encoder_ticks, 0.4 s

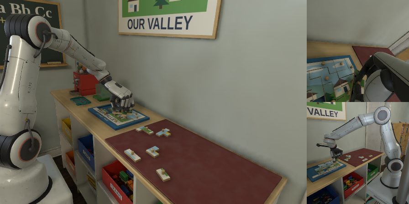R joints -36 14 104 -64 77 84, 579 205 60, 2 -1 -100, 64 -77 1, 0, tips 23 50 154, 26 78 156, 9 64 89, -15 60 80, -32 59 72. Torso joints 355. Base. Camera 50 -639 479, 63 70 -33, 75 -65 5
1644,2211,3228,1320,2923,3000,0,23,50,154,26,78,156,9,64,89,-15,60,80,-32,59,72,355,0,0,2048

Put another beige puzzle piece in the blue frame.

1567,2431,2911,1267,3311,3052,0,24,56,152,27,72,153,9,64,90,-15,61,79,-31,59,72,355,0,0,2048
